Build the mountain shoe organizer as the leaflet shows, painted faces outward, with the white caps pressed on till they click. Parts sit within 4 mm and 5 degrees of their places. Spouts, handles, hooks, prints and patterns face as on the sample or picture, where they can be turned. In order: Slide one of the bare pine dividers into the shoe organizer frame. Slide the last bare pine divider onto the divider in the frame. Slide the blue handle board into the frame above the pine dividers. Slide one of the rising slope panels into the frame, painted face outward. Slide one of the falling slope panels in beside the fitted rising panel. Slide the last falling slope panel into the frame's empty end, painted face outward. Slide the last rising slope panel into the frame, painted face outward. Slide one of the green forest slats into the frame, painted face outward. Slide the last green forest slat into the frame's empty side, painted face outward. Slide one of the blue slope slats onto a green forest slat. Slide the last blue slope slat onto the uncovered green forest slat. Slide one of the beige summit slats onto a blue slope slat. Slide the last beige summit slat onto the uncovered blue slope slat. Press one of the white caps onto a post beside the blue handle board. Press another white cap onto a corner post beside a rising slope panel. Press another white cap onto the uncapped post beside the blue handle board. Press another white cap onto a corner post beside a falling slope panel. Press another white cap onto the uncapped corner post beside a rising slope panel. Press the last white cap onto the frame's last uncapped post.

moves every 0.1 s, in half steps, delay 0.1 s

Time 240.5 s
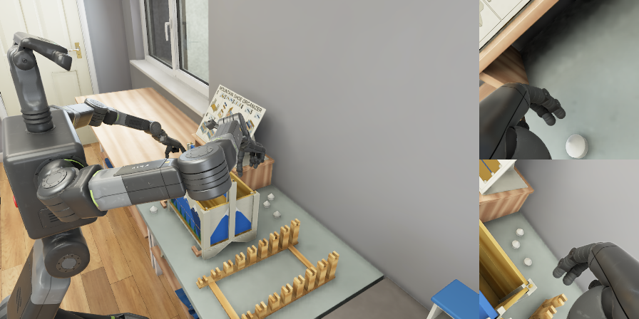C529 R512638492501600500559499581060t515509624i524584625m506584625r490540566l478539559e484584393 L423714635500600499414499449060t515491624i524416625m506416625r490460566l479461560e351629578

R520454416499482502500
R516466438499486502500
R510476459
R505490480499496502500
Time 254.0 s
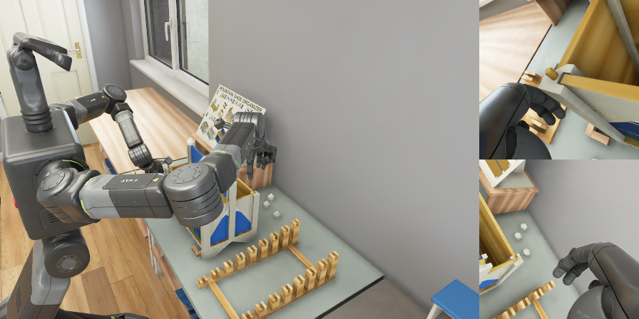C529 R517629473500600500547500588060t515509624i524584625m506584625r490540566l478539559e481586378 L418697547500600500493500400060t515491624i524416625m506416625r490460566l479461560e373612577

L476598490500484500500e500588484
L481572493500488500500e497566486
L487548495e499540490
L497520498e503514495
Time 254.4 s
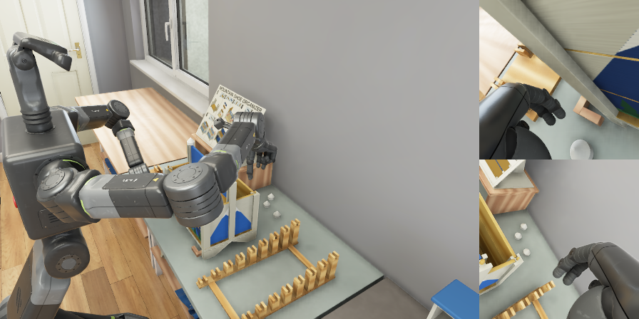C529 R517629473500600500547500588060t515509624i524584625m506584625r490540566l478539559e481586378 L414714545499600500503500400060t515491624i524416625m506416625r490460566l479461560e374627574

L497508498
L498498499500498500500
hold
hold
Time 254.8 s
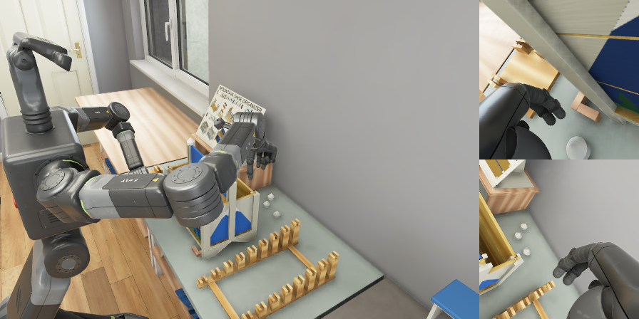C529 R517629473500600500547500588060t515509624i524584625m506584625r490540566l478539559e481586378 L413716545499600500503500400060t515491624i524416625m506416625r490460566l479461560e374629573

hold
L496512500t500494500i500506500m500505500e492516498
L495528497t500488500i500511500m500511500e484534495
L492540498t500488500i500512500m500512500e488538493
L495538497t500489500i500512500m500512500e498528492
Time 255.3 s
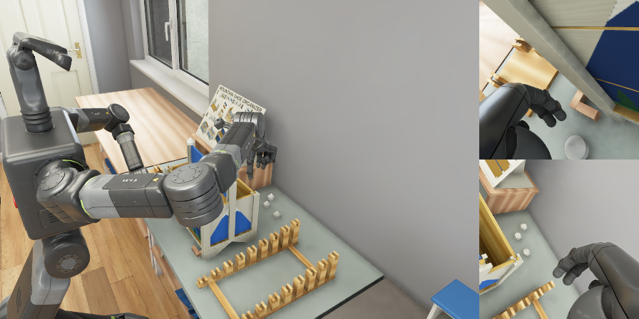C529 R517629473500600500547500588060t515509624i524584625m506584625r490540566l478539559e481586378 L413718545499600500504500400049t515486624i524422625m506421625r490460566l479461560e373632573

L497530498t500492500i500505500m500505500
L498520499t500498500i500504500m500505500
L498510499501500498500t500497500i500502500
L498504499m500501500
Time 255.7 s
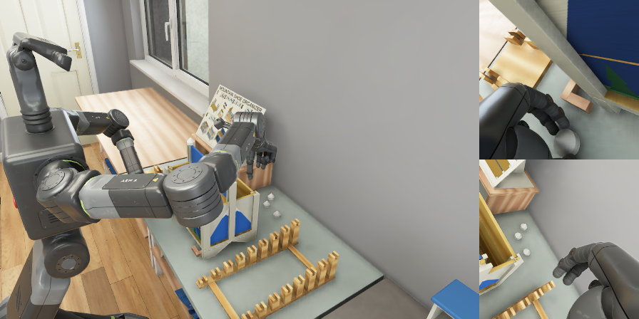C529 R517629473500600500547500588060t515509624i524584625m506584625r490540566l478539559e481586378 L413725544499600500504500400029t515475624i524432625m506431625r490460566l479461560e373636571

L498500499t501494498i499503499m500502499r500500498l500499498
L497500501t501493498i499503499m500503499r500500497l501500497
Lt501492498i499505499m500505499l501500497
Lm500505499r500500497l501499497
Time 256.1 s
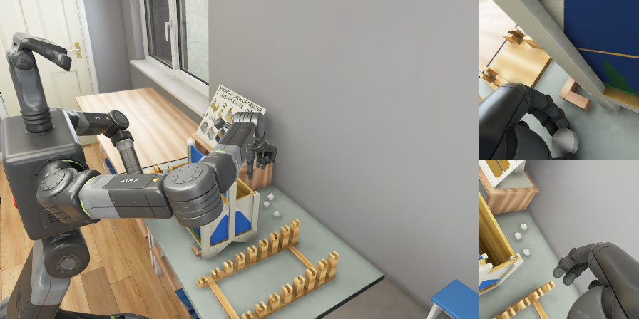C529 R517629473500600500547500588060t515509624i524584625m506584625r490540566l478539559e481586378 L413725544500600500503500400026t515474624i523433625m506433625r490460564l479461558e373637571

Li500505499r500500497l501500497
Ll500500498
Lr500500497l500500498
hold
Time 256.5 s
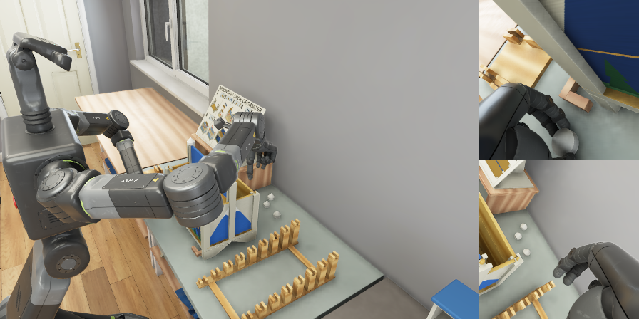C529 R517629473500600500547500588060t515509624i524584625m506584625r490540566l478539559e481586378 L413725544500600500504500400025t515474624i524434625m506434625r490460560l479460554e373637571

Lr500499497l500499498
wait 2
L498486499r499499499l500499499
L498468499
L501436498500502500500e494466515
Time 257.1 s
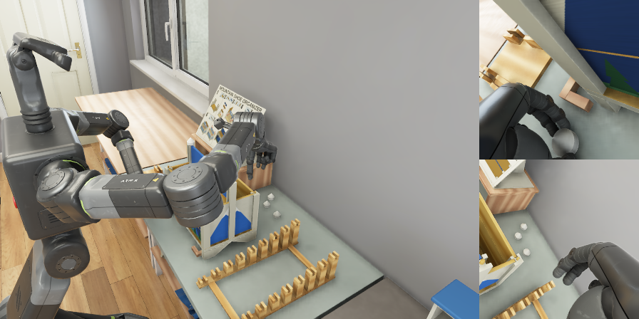C529 R517629473500600500547500588060t515509624i524584625m506584625r490540566l478539559e481586378 L413725544500600500504500400025t515474624i524434625m506434625r490459557l479459552e373637571

L502412497r500499499l500499499e494454518
L510390487500506500500e501444517
L516382481500508500500e509442512
L520378477500510500500e513442510
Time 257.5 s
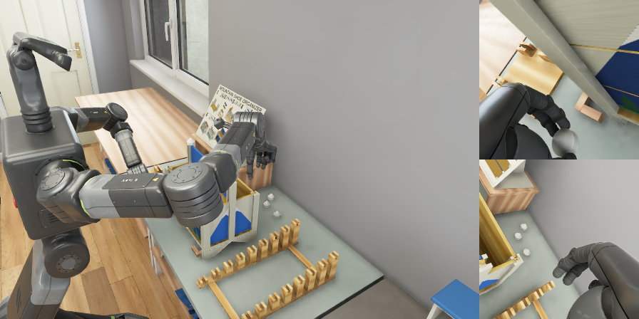C529 R517629474500600500547500588060t515509624i524584625m506584625r490540566l478539559e481586378 L414710543500600500502500400025t515474624i524434625m506434625r490458556l478458551e372629574

L521378476500510500500e516444505
L521378476500512500500e520436502
L524380472500512500500e526428499
L534392462499516502500e541432490
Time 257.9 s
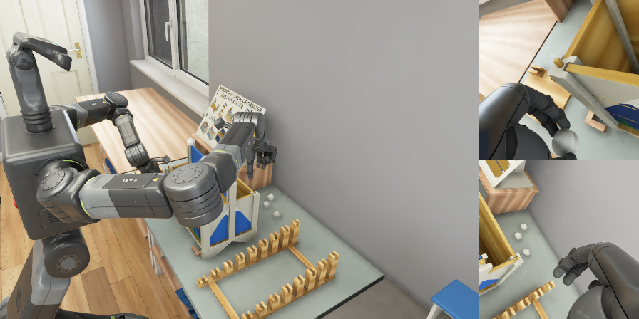C529 R517628473500600500547500588060t515509624i524584625m506584625r490540566l478539559e481586378 L418686539500600500495500400025t515474624i524434625m506434625r490458556l478458551e374617575

L547408449499522502500e554446479
L564438431500532500500e575464463
L576462419500538500500e584474452
L583480412500540500500e588486445
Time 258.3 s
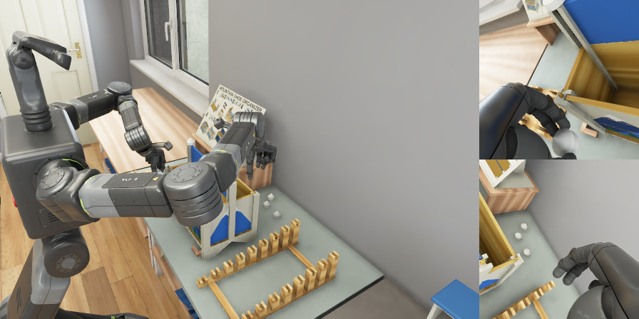C529 R517628474500600500547500588060t515509624i524584625m506584625r490540566l478539559e481585378 L427668530500600500480500402025t515474624i524434625m506434625r490458556l478458551e384606572

L584480410500540500500e583486438
L584484410499540497500e576486436
Re500504500 L582490409500542500500e566490437
L584486410499542497500e561488436
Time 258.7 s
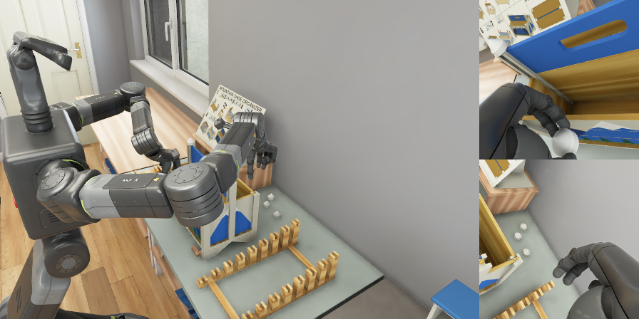C529 R517629473500600500547500588060t515509624i524584625m506584625r490540566l478539559e481586378 L443665512499600500455500411025t515474624i524434625m506434625r490458556l478458551e401603560

L584484410499542497500
L584494410498542499500
L583492412498540499500
L579496419498538499500e540502440
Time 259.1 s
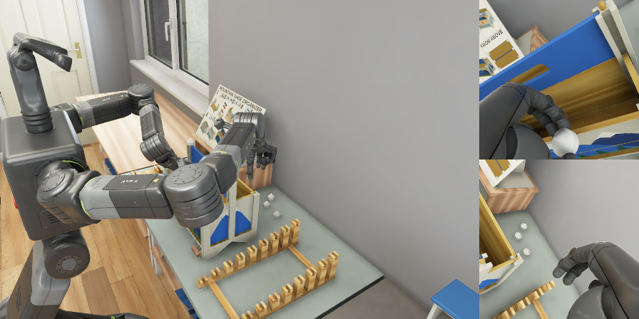C529 R517629473500600500547500588060t515509624i524584625m506584625r490540566l478539559e480586378 L460663495499600501432500427025t515474624i524434625m506434625r490458556l478458551e412601548

L569502427499534497500e535498442
L551508446499526497500e523508460
L529514466499516497500e513522478
L513506487499508497500e507524492
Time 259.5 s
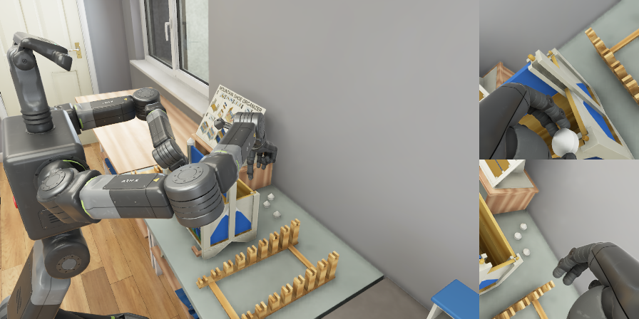C529 R517629473499600500547500588060t515509624i524584625m506584625r490540566l478539559e481585378 L474664480499600501417500444025t515474624i524434625m506434625r490458556l478458551e419602537

Le502516497
L499496502
hold
hold
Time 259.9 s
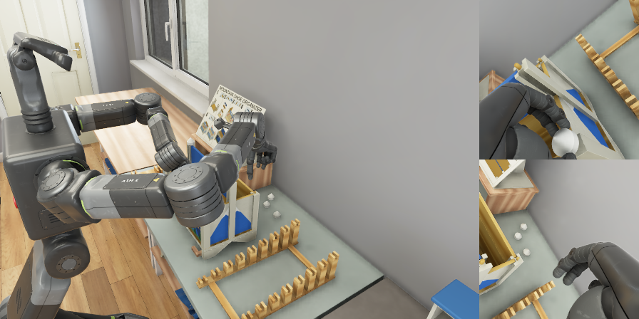C529 R517629473500600500547500588060t515509624i524584625m506584625r490540566l478539559e480585378 L476665478500600501415501447025t515474624i524434625m506434625r490458556l478458551e420604536

hold
hold
L496498502
hold
L495498501
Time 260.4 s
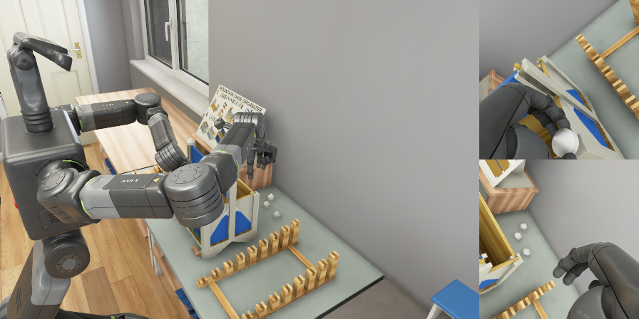C529 R517629473500600500547500588060t515509624i524584625m506584625r490540566l478539559e480585378 L476665478500600500415501447025t515474624i524434625m506434625r490458556l478458551e420605536

hold
hold
hold
L497504501501500498500
L497512501504500498500e502518497
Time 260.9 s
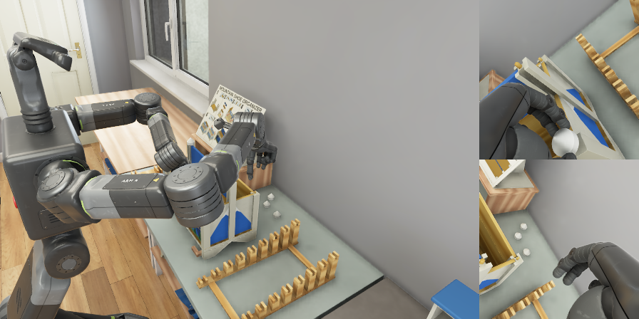C529 R517629473500600500547500588060t515509624i524584625m506584625r490540566l478539559e480585378 L476665478500600500415501447025t515474624i524434625m506434625r490458556l478458551e420605536

L497518501504500498500e502534497
L498518499e501534498
L499514502501500498500e500528500
L497512501e499528497
